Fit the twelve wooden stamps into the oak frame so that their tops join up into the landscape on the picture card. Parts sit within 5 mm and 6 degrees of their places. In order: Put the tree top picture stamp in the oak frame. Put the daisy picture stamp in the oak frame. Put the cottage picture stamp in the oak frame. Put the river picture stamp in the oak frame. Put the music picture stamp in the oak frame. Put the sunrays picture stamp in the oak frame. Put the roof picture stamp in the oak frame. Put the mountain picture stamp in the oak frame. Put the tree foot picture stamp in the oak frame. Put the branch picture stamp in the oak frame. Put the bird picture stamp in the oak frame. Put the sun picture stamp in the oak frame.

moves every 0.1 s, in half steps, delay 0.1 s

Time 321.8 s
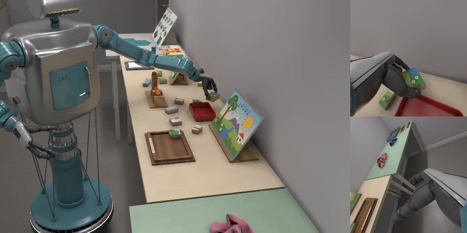C528 R392671517586536537521541411096t515488623i521606624m504606625e293673564 L556687666541586469439501421041t515491625i516415626m506455563e463651706

L469496416497568500500e499474526
L466498416497568500500e502478516
L461500417498566501500e506480508
L459500416498564501500e512482499
L456498416497564500500
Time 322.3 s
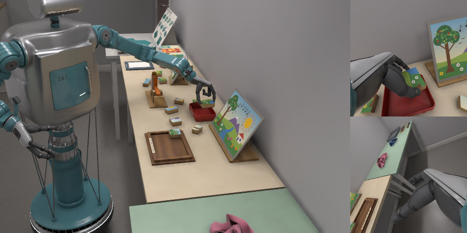C528 R392671517586536537521541411096t515488623i521606624m504606625e293673564 L546686643514586451404500472041t515491625i516415626m506455563e463646711

L453500415497564500500
L451502417500562500500
L449502416500562500500
L444502417498560501500
L440502418498558501500
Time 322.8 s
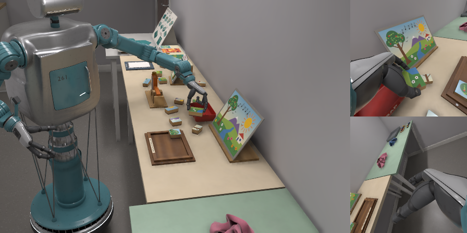C528 R392671517585537537521541411096t515488623i521606624m504606625e293673564 L531687620485586452405500530041t515491625i516415626m506455563e467645706

L437504417498558501500
L434504417498560501500
L430506418500558500500
L425510418500556500500
L422512421500554500500
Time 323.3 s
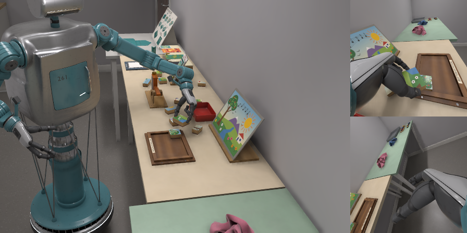C528 R392671517585537537520541411096t515488623i521606624m504606625e293673564 L513688598461586466434499575041t515491625i516415626m506455563e472651690

L425514424500552500500
L429518433500544500500
L437524444500536500500
L454528461500526500500
L471528477500516500500
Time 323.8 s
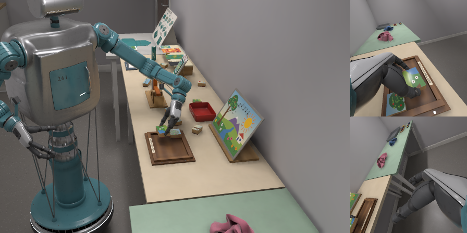C528 R392671517586537537520541411096t515488623i521606624m504606625e293673564 L493693580450586487473499596041t515491625i516415626m506455563e473655670

L487518489
hold
hold
hold
L501502502
L503504500498500501500
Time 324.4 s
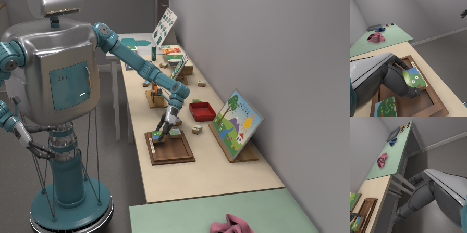C528 R392671517586537537521541411096t515488623i521606624m504606625e293673564 L489697577449586490480499598041t515491625i516415626m506455563e472656666

L503508500
L502508499
L500508500
L500508500
L500510500
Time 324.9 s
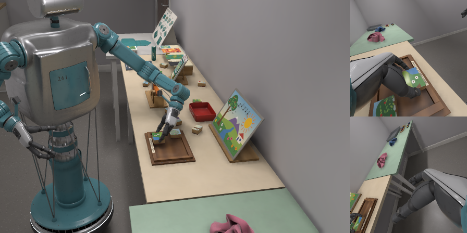C528 R392671517586537537521541411096t515488623i521606624m504606625e293673564 L489699577449585490480500598041t515491625i516415626m506455563e471657665

L497508500
L497508500
L497508500
L497508500
hold
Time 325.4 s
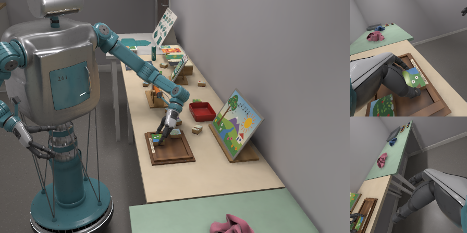C528 R392671517586537537521541411096t515488623i521606624m504606625e293673564 L489701577449585490480500598041t515491625i516415626m506455563e470658665

hold
Lt501488499i500512499
Lt500496500i500504500
Lt500501500i500499500
L500500500t500501500
Lt500502500i500498500
Lt500502500i500498500
Lt500503500i500498500
Lt500502500m500500501
L500498500i500499500m500501505
L500490500i500499500m500500506
L500476500m500500506
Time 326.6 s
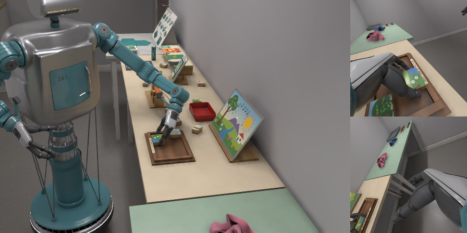C528 R392671517586536537521541411096t515488623i521606624m504606625e293673564 L489701577449585490480500598047t515496625i515411625m506456564e470658665

L501458502t500501500m500500506
L504440502500496500500t500498500i500503500m500501506
L513416508500490500500t500499500i500502500m500501504
L522400516500482500500t501493500i501507500m500501500
L535400531500468500500t500497500i500503500m500500501e523462552
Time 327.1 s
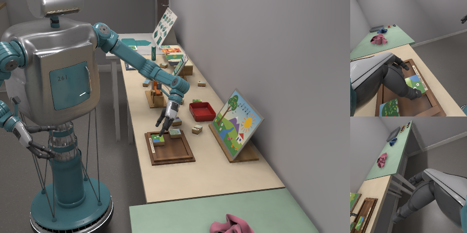C528 R392671517586536537521541411096t515488623i521606624m504606625e293673564 L490688578450585488476500597046t515495625i515412625m506457574e473654668

L547408545500458500500t500496500i500505500m500500499
L558422559498452501500t500501500i499499500m500500501
L561436570498448501500i500499500
L561450580500446503500t500501500
L558458586501446502500
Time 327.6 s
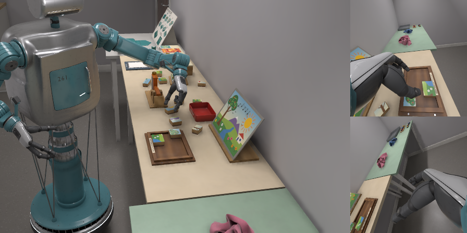C528 R392671517586536537521541411096t515488623i521606624m504606625e293673564 L503665590458586469441500581041t515492625i515415625m506457574e476645686

L554466591500446500500
L551472597500448500500
L547476602500450500500
L543480607500450500500
L537484609501452502500
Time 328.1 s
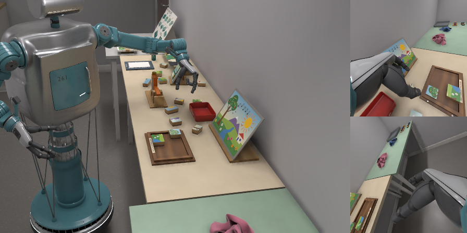C528 R392671517586536537521541411096t515488623i521606624m504606625e293673564 L519656615478585453409500542041t515492625i515415625m506457574e471633709

Re500500500 L531486606501454502500e456340569
L524488604500458500500e452316543
L518488606500458500500
L515488615500456500500
L512490618500458500500
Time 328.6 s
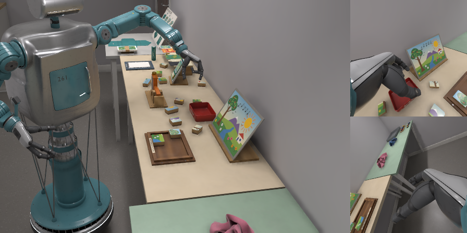C528 R392671517586536537521541411096t515488623i521606624m504606625e293673564 L527652644499585448400500501041t515492625i515415625m506457574e458594724

L506492620501458502500
L500496619501458502500
L496496620500458500500
L490498619502460499500
L485500618503462500500
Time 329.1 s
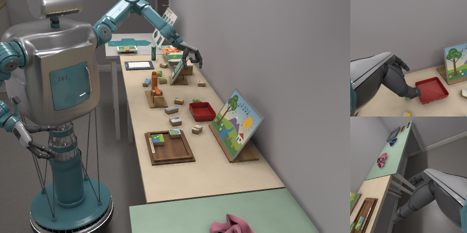C528 R392671517586536537521541411096t515488623i521606624m504606625e293673564 L529650676519585451407500463041t515492625i515415625m506457574e442580729

L479500617501462502500
L475500618501462502500
L471502616501462502500
L467502614500464500500
L461504613500464500500
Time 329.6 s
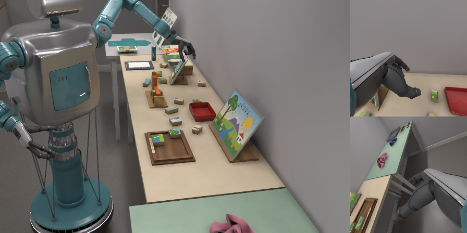C528 R392671517586536537521541411096t515488623i521606624m504606625e293673564 L524650709535585461426499433041t515492625i515415625m506457574e428576732

L455506612501466502500
L451508610501466502500e457492502
L447508608503466500500e458494501
L443510606503468500500
L438514602500470500500
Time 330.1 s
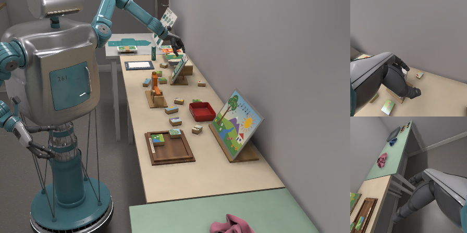C528 R392671517586536537521541411096t515488623i521606624m504606625e293673564 L512652739545585474451500413041t515492625i515415625m506457574e415575734

L436516599500470500500
L432520597501470502500
L428524595501470502500
L427532590500472500500e471512504
L427540586500476500500e487506502
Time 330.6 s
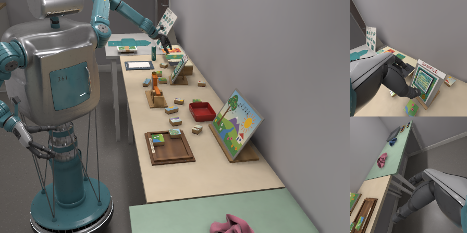C528 R392671517586536537521541411096t515488623i521606624m504606625e293673564 L494657767550586488477500403041t515492625i515415625m506457574e404578735

L426550579501478502500e486520508
L429562572501480502500e479542515
L439580562500484500500e474568522
L454588546500490500500e477580522
L475560523501494502500
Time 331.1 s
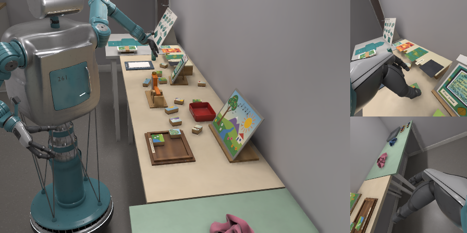C528 R392671517586536537521541411096t515488623i521606624m504606625e293673564 L475672788552585497496499400041t515492625i515415625m506457574e398587738

L492522506
hold
hold
L499536506
L497570510
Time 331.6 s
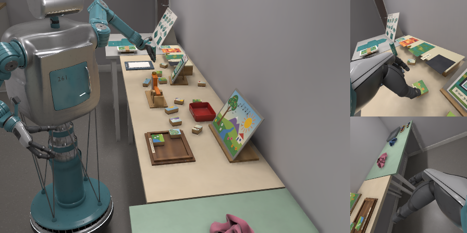C528 R392671517586536537521541411096t515488623i521606624m504606625e293673564 L472680791551586499499500400041t515492625i515415625m506457574e396594740

L499570508
L501552504500498500500
L500528500
hold
hold
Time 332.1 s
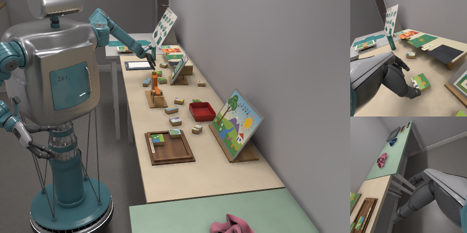C528 R392671517585537537521541411096t515488623i521606624m504606625e293673564 L471694792552586499500499400041t515492625i515415625m506457574e396608742

hold
L507508500
L517516500
L522522499
L520524500t500498500i500502500
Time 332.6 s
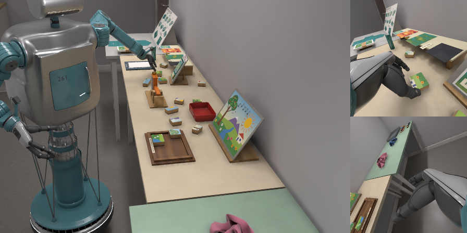C528 R392671517586537537521541411096t515488623i521606624m504606625e293673564 L474697792551586499500499400041t515492625i515415625m506457574e398610742

L517524500i500503500
L513522501t500493500i500508500m500500498
L510518500t500497500i500504500m500499500
L504514499t500497500i500505500
L502508499t500497500i500504500m500500501
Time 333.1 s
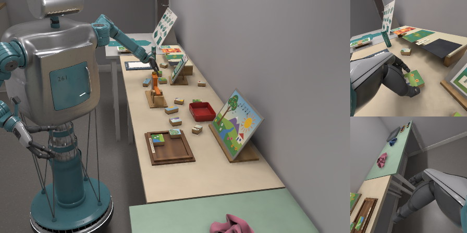C528 R392671517586537537521541411096t515488623i521606624m504606625e293673564 L477703792551586499500499400034t515487625i515421625m506456574e402616743

hold
Lt501496500
L500500500i500504500
Lt501491499i501510499m500500497
Lt501486498i502516497
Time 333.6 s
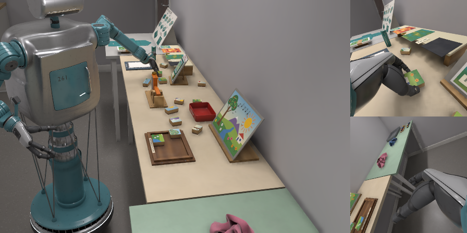C528 R392671517586536537521541411096t515488623i521606624m504606625e293673564 L477703792551586499500499400031t515486625i515423626m506457574e402617743

L500496500t501485498m500500497
L500474500t500483497i501517496m500500497e501472502
L502446499m500500497e498448501
L510422483t501483497m500500497e496426498
L520412463500504500500m500500497e499422496
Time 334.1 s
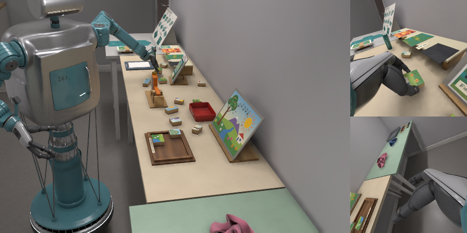C528 R392671517586537537521541411096t515488623i521606624m504606625e293673564 L478695791551586500500500400029t515485624i515425625m506457569e402612743

L534422435500508500500e500432493
L543442414500512500500i502516497m500500497e502452493
L546458400500516500500e504470495
L543468392500520500500m500500497e505480496
L540476389499524498500e509486499
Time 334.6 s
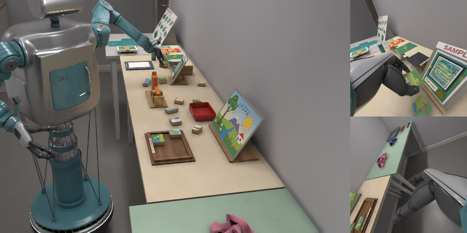C528 R392671517586537537520541411096t515488623i521606624m504606625e293673564 L488678770551586495490500401029t515485624i515425625m506456565e402596741

L537482388499526498500t501484498i502515497m500499498
L535486388500528500500
L532488385500530500500t500485498m500499499
L529490384499530498500
L528492386497532500500i502514498
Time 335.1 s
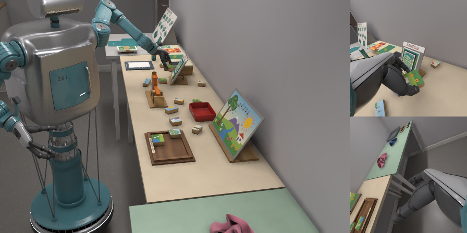C528 R392671517586537537521541411096t515488623i521606624m504606625e293673564 L497674739548586482465500406030t515485624i515425625m506455563e406594741

L527494384498534501500t501486498
L524496383500536500500
L519496384500536500500
L518496385500538500500t501487498i501513497
L517498384498538501500t502488499i501512498
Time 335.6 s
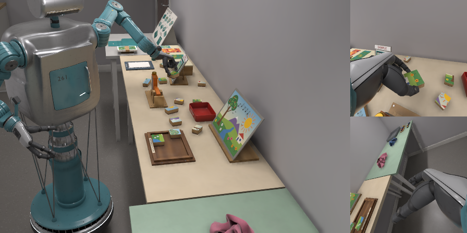C528 R392671517586537537521541411096t515488623i521606624m504606625e293673564 L503672707540586468437500422030t514485624i516425626m506455563e416596742

L515498382497540500500
L514498383499540498500t502486498i501513498
L511498383500542500500t501485498i501514498
L511500383500542500500
L509500384500544500500t501486498
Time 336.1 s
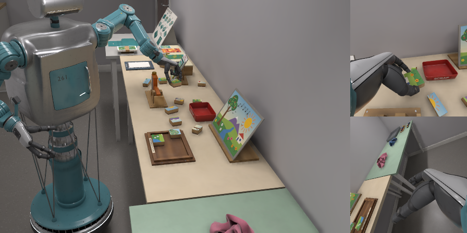C528 R392671517586537537521541411096t515488623i521606624m504606625e293673564 L506672675525586455413500451030t515485624i515425626m506455563e433600739

L507502384498544501500t500487498i501513497
L505502385497544500500t500489499i501511498
L504502383499546498500t500491499i501509498
L502504384500546500500t501490499i502510499
L499506384500546500500t501487498i502512498
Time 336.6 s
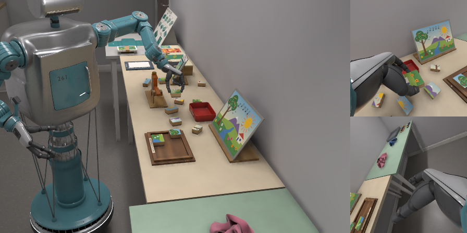C528 R392671517585537537521541411096t515488623i521606624m504606625e293673564 L507673643504586449400500491030t514485624i515425625m506455563e453608731

L499504384500546500500t501485498i501515498
L498504385499548498500t501484498i501515497
L496506386497548500500
L495508388498548501500t501486498i502514497
L492510387500550500500t501488499i501512498e555522413
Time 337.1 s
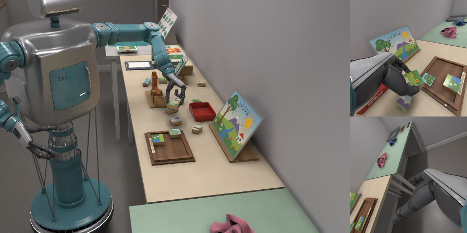C528 R392671517585537537520541411096t515488623i521606624m504606625e293673564 L505675611481586452406499535030t514485624i515425626m506455563e470618714

L490512388499550498500t501489498i501511498
L491512393499548498500
L489516397500548500500
L487518398500548497500t501486499i501513498
L484522397500548497500t502484498i502515497
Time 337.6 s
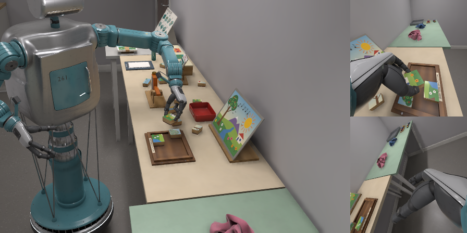C528 R392671517585537537520541411096t515488623i521606624m504606625e293673564 L502678582461585465432499573030t514485624i515425625m506455563e483624688

L483526399500548500500t501483498
L481532403500546500500t501485498
L480540408499546498500i501514497
L482548424499538498500t501486498
L486552443499528498500
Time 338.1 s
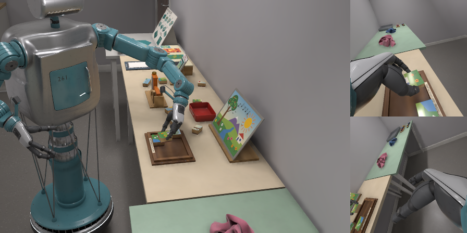C528 R392671517585537537520541411096t515488623i521606624m504606625e293673564 L496687557450585485469499595030t515485624i515425625m506455563e482634653

L492548466499516498500i502513498
L497540485500508497500
L500524497
hold
hold
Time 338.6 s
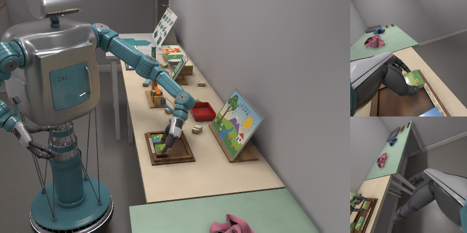C528 R392671517586537537521541411096t515488623i521606624m504606625e293673564 L494696551449586490480500598030t515485624i515425625m506455563e472638632

hold
hold
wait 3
L502500499
hold
L500498500
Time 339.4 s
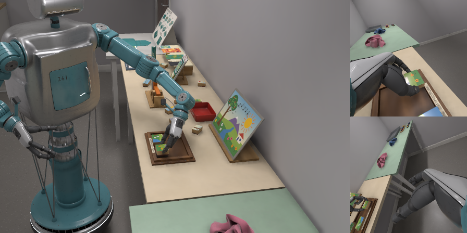C528 R392671517586537537521541411096t515488623i521606624m504606625e293673564 L495697551450586490480500598030t515485624i515425625m506455563e472638632

hold
L500502500498500501500
L502508499500498503500
L500510497500498503500
L500508497
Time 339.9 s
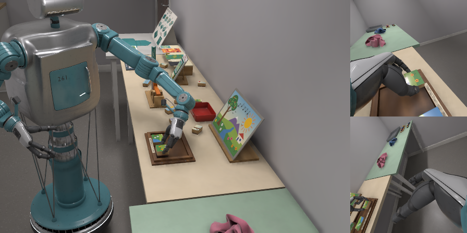C528 R392671517586537537521541411096t515488623i521606624m504606625e293673564 L495697550449585489479500598030t515485624i515425625m506455563e472638631

L502508499
L499508498
L499508498
L498508497
L496508495e484496475
